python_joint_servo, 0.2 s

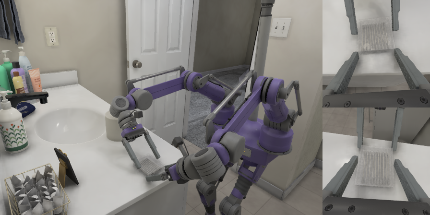R joints -6 56 87 50 87 82, 640 74 33, -11 77 -63, 99 14 0, 79. L joints 13 46 101 53 88 81, 632 134 14, 11 -78 -62, -99 -14 0, 77. Torso joints 277. Camera 978 622 509, -53 -75 -38, -82 57 3
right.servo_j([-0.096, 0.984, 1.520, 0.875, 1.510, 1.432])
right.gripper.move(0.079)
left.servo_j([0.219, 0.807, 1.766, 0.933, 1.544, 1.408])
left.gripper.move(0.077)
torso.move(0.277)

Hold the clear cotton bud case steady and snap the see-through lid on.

right.servo_j([-0.103, 0.992, 1.530, 0.855, 1.504, 1.438])
right.gripper.move(0.069)
left.servo_j([0.219, 0.810, 1.761, 0.934, 1.545, 1.407])
left.gripper.move(0.074)
